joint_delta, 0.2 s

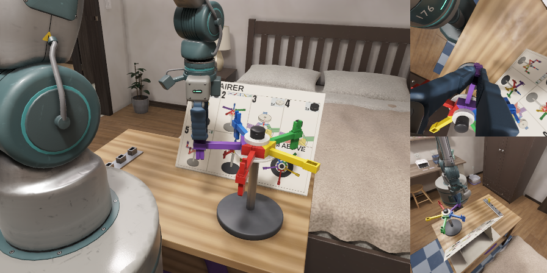R joints -3 13 139 -1 28 58, 359 9 233, 2 0 -100, 80 60 2, 9. Torso joints 249. Camera -121 -410 543, 69 58 -44, 65 -76 1

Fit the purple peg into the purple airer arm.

R502500499501500497513
